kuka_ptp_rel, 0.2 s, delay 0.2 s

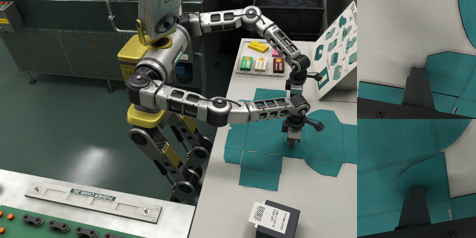R joints 82 4 -91 37 86 -83 27, 595 -86 22, 0 0 -100, 10 -100 0, 0. L joints 97 19 -125 60 -66 66 -141, 568 173 13, 1 0 -100, 11 -99 0, 0. Torso joints 403. Base. Camera 605 -1016 1072, -33 63 -70, 92 36 -11

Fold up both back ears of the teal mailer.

R: PTP_REL {A1 0.00, A2 -0.02, A3 0.01, A4 -0.07, A5 0.01, A6 0.00, A7 -0.05}
L: PTP_REL {A1 1.10, A2 0.00, A3 0.43, A4 0.42, A5 0.21, A6 1.09, A7 0.33}
